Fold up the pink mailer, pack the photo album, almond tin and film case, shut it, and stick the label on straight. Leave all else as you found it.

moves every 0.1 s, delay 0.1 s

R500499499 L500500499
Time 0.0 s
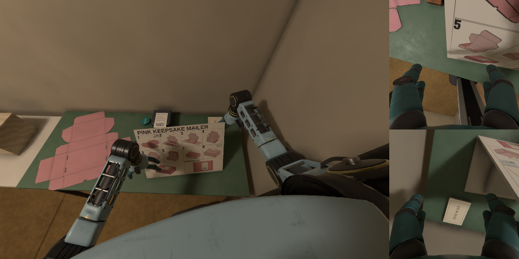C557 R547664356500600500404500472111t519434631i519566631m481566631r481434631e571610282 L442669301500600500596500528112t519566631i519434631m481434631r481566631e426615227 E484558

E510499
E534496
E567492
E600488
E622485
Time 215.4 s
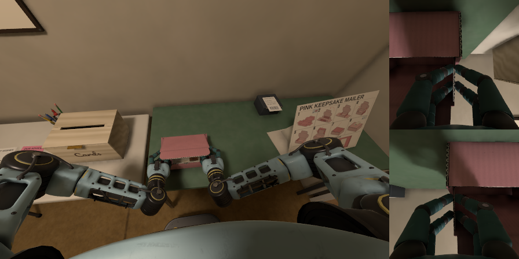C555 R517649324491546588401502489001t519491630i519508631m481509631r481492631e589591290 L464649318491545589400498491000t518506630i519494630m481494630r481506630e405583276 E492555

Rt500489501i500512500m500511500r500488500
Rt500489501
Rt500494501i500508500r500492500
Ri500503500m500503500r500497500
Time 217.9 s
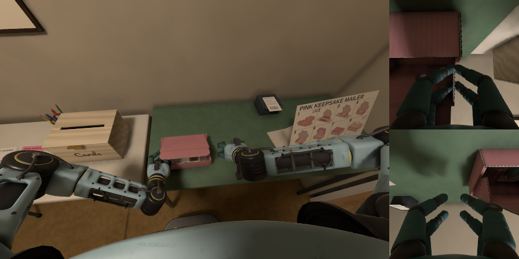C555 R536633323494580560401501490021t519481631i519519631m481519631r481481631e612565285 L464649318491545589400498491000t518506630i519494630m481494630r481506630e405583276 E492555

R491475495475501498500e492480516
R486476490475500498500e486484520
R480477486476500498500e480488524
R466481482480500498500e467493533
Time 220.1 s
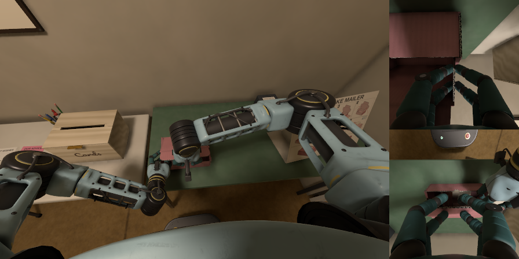C555 R494629306498598518400500490021t519481631i519519631m481519631r481481631e570567310 L464650318491545589400498491000t518508631i519492631m481492631r481508631e405583276 E492555

Lt500511500i500490500m500490500r500511500
Lt500522500i500478499m500478499r500522499
Lt500517500i500482500m500482500r500518500
Lt500510500i500488500m500488500r500512500
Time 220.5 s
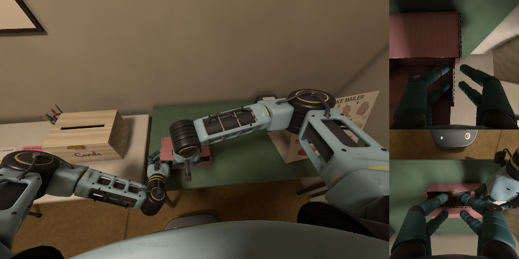C555 R494629306498598518400500490021t519481631i519519631m481519631r481481631e570567310 L464650318491545589400498491027t518522631i519479631m481479631r481521631e405583275 E492555

hold
hold
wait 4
L501497494
L502492485e494507490
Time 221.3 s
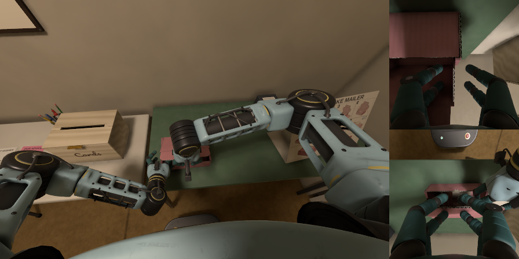C555 R494629306498598518400500490021t519481631i519519631m481519631r481481631e570567310 L464649318491545589400498491040t518528631i519472631m481472631r481528631e405583275 E492555

L495489478e486506484
L480490477e473502474
R500502497 L463493481e463493466
R500508495 L450496487e455486456
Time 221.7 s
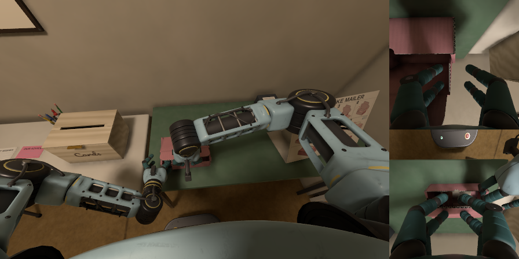C555 R494629306498598518400500490021t519481631i519519631m481519631r481481631e570567310 L459646311491546588400498491040t518528631i519472631m481472631r481528631e398584268 E492555

R501516491 L451497496497500499500e457477459
R501524487501500500500 L463496507490502497500e465469471
R502529486502500500500 L477495515483503494500
R503532486503500501500 L485494520478504493500
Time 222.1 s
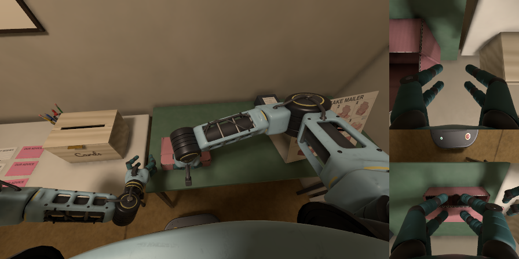C555 R495636303499598519400501490021t519481631i519519631m481519631r481481631e569571309 L446646312494554584400500493040t518528631i519472631m481472631r481528631e385575257 E492555

R503533488r500501501 L489493522477504492500
R502534490503500501500e496513496 L489493524477505492500
R502533492503500500500 L491495528477505492500
R501532494503500500500 L492498534477505491500
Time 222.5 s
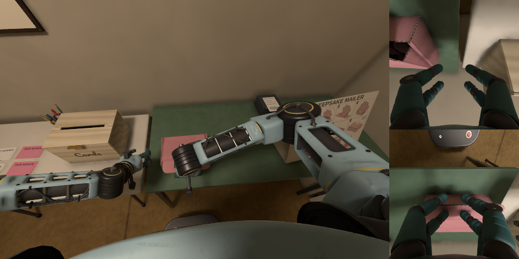C555 R495647300498597522400500490021t519481631i519519631m481519631r481482632e567576308 L442645320504575566400508497040t518528631i519472631m481472631r481528631e381564255 E492555

R501525496r500499500 L495501544478505490500
R501515497501500501500 L498506555479504489500e521475543
L500508565479504489500e531483551
L501509571480503489500e539497552
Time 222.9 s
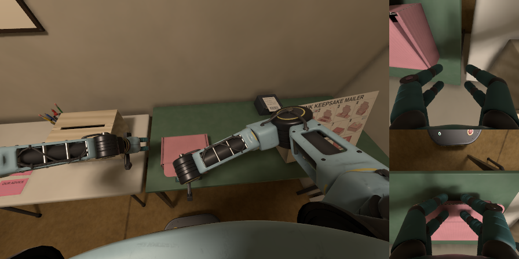C555 R495653299498597524400500490021t519481631i519519631m481519631r481481631e566579306 L440648336517588545402519499040t518528631i519472631m481472631r481528631e386556267 E492555

L508509569482503488500e545515548
Rr500499500 L520510562484503488500
R501500499 L538511546488503490500
Rr500498500 L555512525492502494500
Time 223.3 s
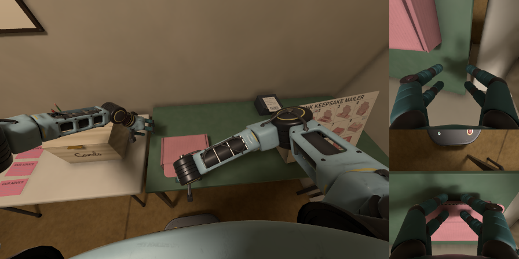C555 R495654298498597524400500490021t519481631i519519631m481519631r481482631e567579306 L445651358530592526405531498040t518528631i519472631m481472631r481528631e402563282 E492555

L567513508e547515524
Rr500498500 L571512499e544509520
L569512496e543507516
L565511494e542508513
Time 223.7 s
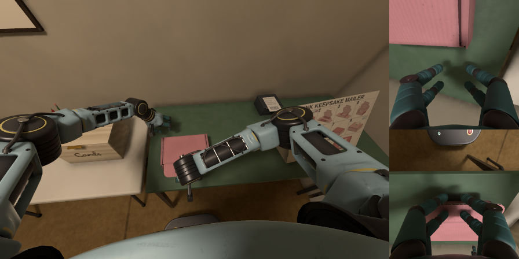C555 R495653298498597524400500490021t519481631i519519631m481519631r481481631e566579306 L468655361532592523406533498040t518528631i519472631m481472631r481528631e417567290 E492555

L557510492e537507509
L547508488e528504506
L532505489
L518502491
